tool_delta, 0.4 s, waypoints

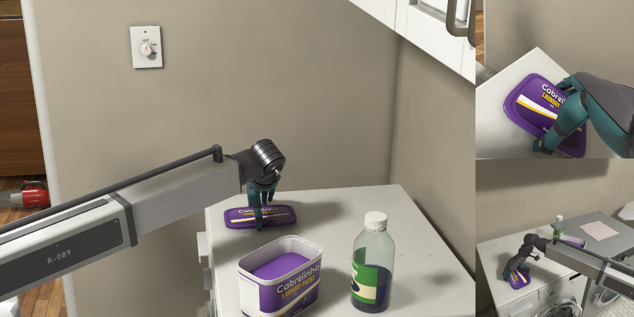R 30 796 1487, 1 100 -2, -10 2 100, 93, tips 16 -18 118, 21 106 118, 4 113 120, -13 106 118, -28 99 100. Camera 806, -1 39 92, 100 2 0

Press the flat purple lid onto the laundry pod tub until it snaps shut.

R500492483502500500500t498505501i500494502m500493501r501498501l500500500
